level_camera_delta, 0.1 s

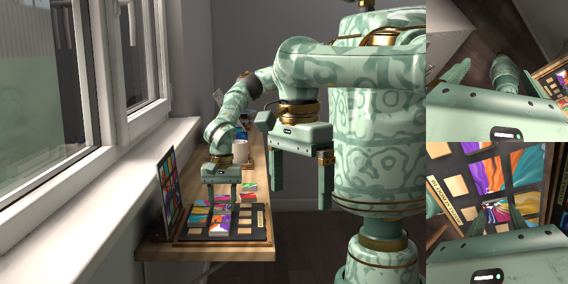R 9 438 1239, -1 100 0, -100 -1 9, 49. L 134 240 735, 0 100 0, -50 0 87, 110. Base. Camera 480, -1 20 98, 100 4 0

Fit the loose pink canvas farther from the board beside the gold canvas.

R500505500500500500490 B500500500
